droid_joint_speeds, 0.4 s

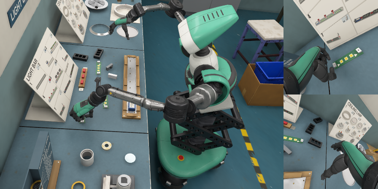R joints 140 70 -100 116 -107 88 -114, 564 -297 921, -1 0 -100, 92 -38 -1, 96, tips 15 -12 123, 21 106 124, 4 106 125, -13 107 122, -28 104 102. L joints 133 47 -120 81 79 -54 50, 717 298 810, -2 1 -100, -98 -19 1, 16, tips 17 -24 106, 17 -67 108, 6 -44 74, -10 -40 66, -22 -39 59. Torso joints 90. Base. Camera 569 1169 1852, -10 -71 -69, -99 2 12

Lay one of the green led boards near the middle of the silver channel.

[0.00, -0.01, 0.00, 0.00, 0.00, 0.00, 0.00, 0.00, 0.000, 0.000, 0.000, 0.000, 0.000, 0.000, 0.000, 0.000, 0.000, 0.000, 0.000, 0.000, 0.000, 0.000, 0.000, -0.05, -0.01, 0.00, -0.02, -0.02, 0.04, -0.01, 0.86, 0.000, -0.001, 0.003, -0.002, -0.008, 0.003, 0.000, 0.000, 0.000, 0.000, 0.000, 0.000, 0.000, 0.000, 0.000, 0.000, 0.000, 0.000, 0.000]
